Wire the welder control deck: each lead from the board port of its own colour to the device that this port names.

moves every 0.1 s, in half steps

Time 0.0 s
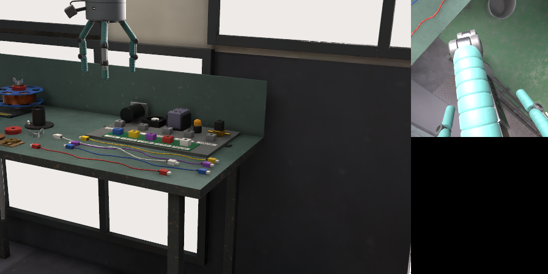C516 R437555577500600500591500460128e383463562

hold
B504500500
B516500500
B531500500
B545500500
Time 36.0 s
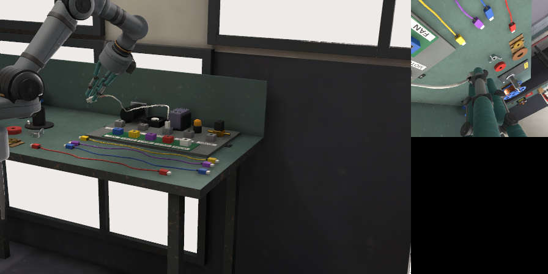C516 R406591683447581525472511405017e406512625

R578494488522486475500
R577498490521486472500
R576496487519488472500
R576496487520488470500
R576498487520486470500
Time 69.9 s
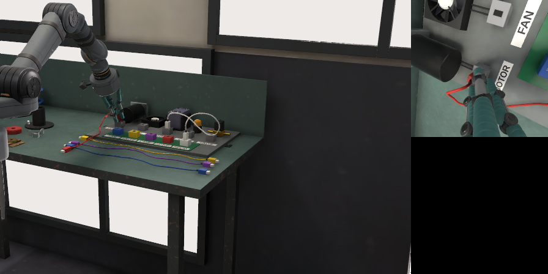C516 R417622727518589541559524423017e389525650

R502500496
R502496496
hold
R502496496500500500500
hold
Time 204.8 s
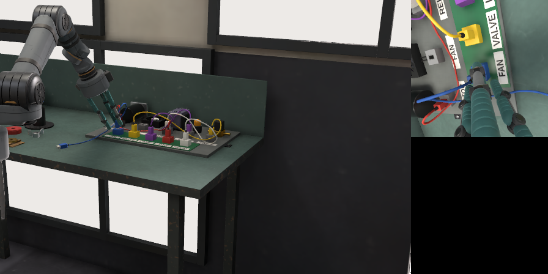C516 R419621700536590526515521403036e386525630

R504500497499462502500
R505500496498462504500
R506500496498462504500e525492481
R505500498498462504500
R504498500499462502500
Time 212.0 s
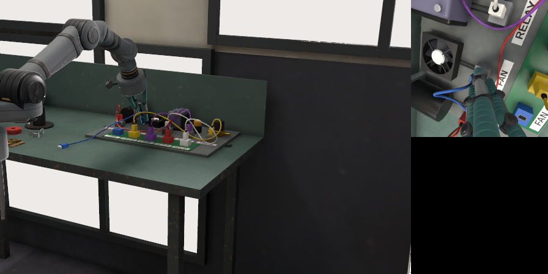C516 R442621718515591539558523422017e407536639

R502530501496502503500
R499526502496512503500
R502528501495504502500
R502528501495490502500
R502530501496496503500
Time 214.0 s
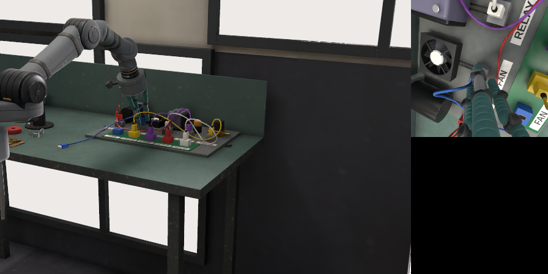C516 R442621717515592537557522421027e406535639

R493448483
R491426478e491462469
R488412471499500502500
R485406468496500503500
R474414462487500507500
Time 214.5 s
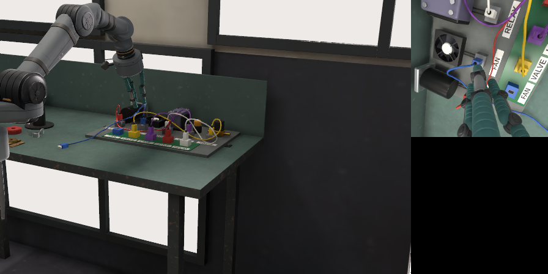C516 R439603712515592537557523421027e403523631

R458428458478502513500
R444450456470504519500
R433474455465504520500
R426490455465502520500
R423500454465504520500
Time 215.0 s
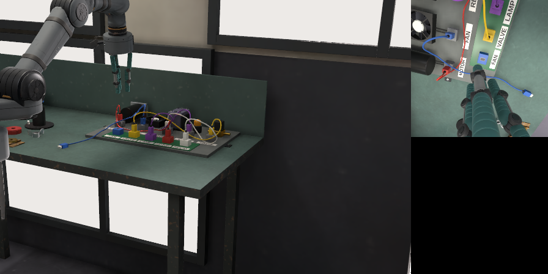C516 R424588699500599513553511416027e398519637

R422504451465504520500
R421504453463504519500
R423508454464502518500
R422516455464502518500
R428530456463504519533
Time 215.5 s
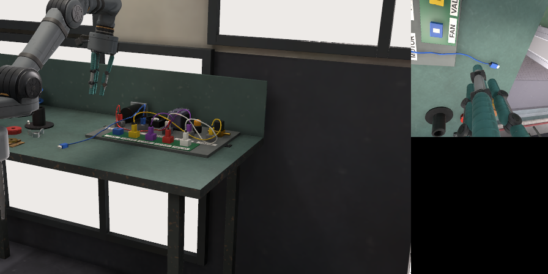C516 R403590687483597482550493413027e392521646

R437548461463504519500
R447568468464502518500
R456580475465502516500
R465582480468502515500
R472580484471502512500
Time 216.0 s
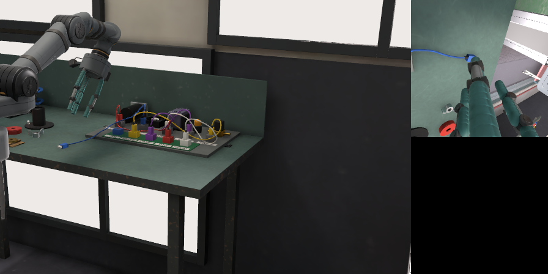C516 R389607679468583454550473418058e391537659

R478568486480502508500
R480554490
R487534491e505512496
hold
R502502501
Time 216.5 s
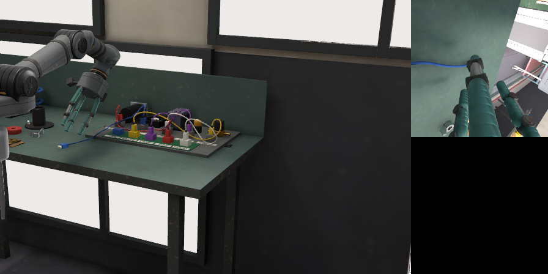C516 R385620676465577447550468420060e391546663

hold
hold
R497510492495502504474
R493524483489504508500
R489534481483504511500
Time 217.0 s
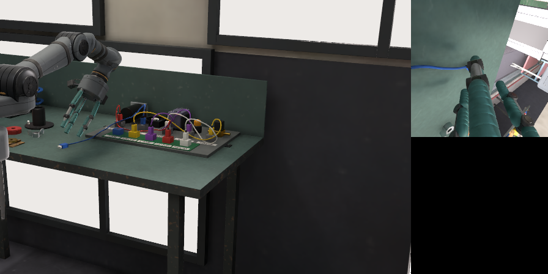C516 R384622675461574445550466420054e392549664

R487536482482504513500
R488530485486504511500
R491524486493502505500
R494518490
R495514493
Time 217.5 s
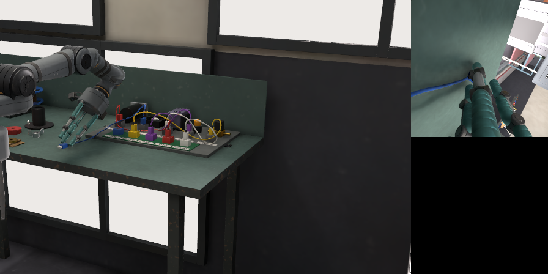C516 R382629671455564438551462423034e393559666

R497510496
R499506497
hold
R497506496500500500490
R497506496499500502490
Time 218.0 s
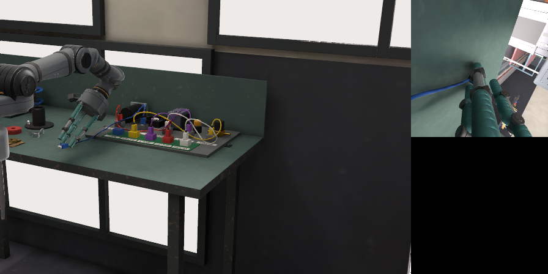C516 R381630670455565439551462422033e393558666

R499506497497500501490
R496504500499500502471
R497502501500500500500
R498502499
hold
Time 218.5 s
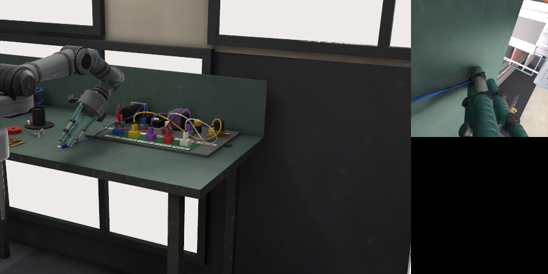C516 R381631670455564438551462423022e393559666

hold
R500496500
R500484500
R500470500
R500462500
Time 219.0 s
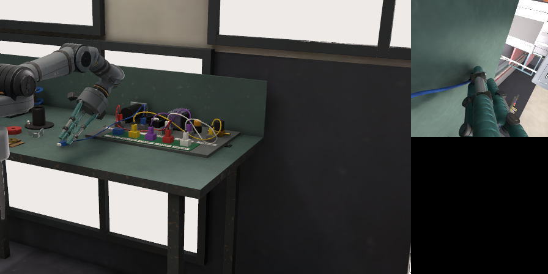C516 R381628670455565439551462423021e393557666

R501468498
hold
R498498499
hold
hold
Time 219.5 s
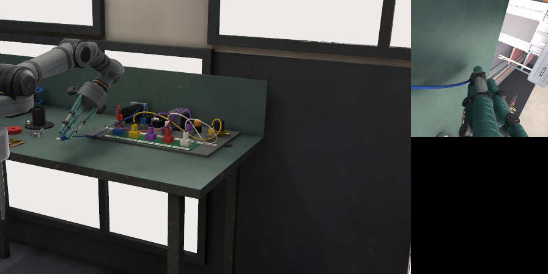C516 R381624670455564438551462423021e393554665

R510484507505502496500
R520468514508504488500
R523460516513508480500
R520458514515510474500
R520458514519512472500
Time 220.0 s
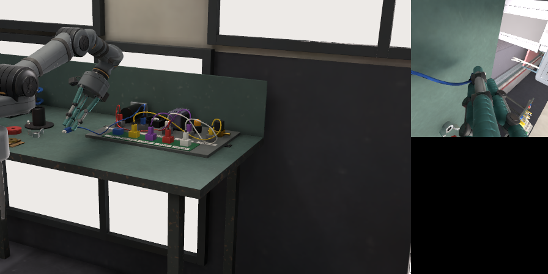C516 R385616673461575447541462417021e393542661

R520458514521516472500
R518458514520518474500
R519460512518518473500e492442446
R518462514518520473500
R520462513517522475500
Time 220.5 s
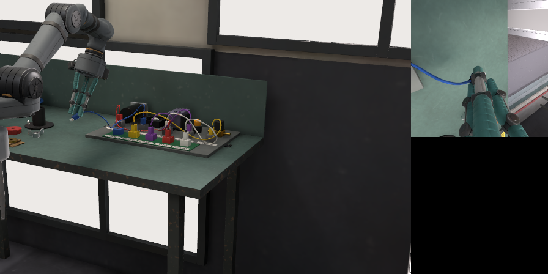C516 R390606676475590465520469407021e390523647

R519462512516524477500
R518464514515524476500
R519466516515524476500
R522468518513526475500
R524470519510528476500
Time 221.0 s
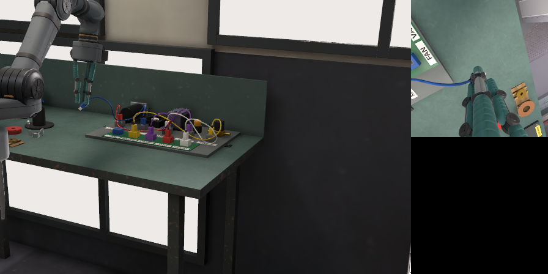C516 R395596680491598483493482402021e386513636

R523474521510528476500
R524478523508526475500
R526482524507526474500
R528486528507528474500
R528492528504528475500
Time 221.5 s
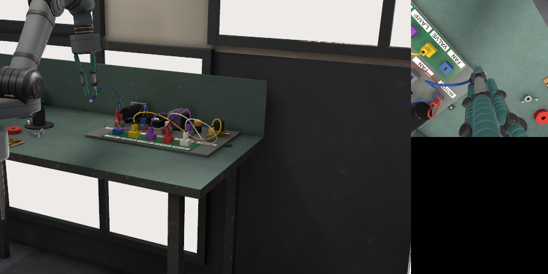C516 R403590687513599491462496407021e382511636

R528494528502528474500
R527498532503526472500
R527500534501526471500
R528504532499524470500
R528510532499522468500
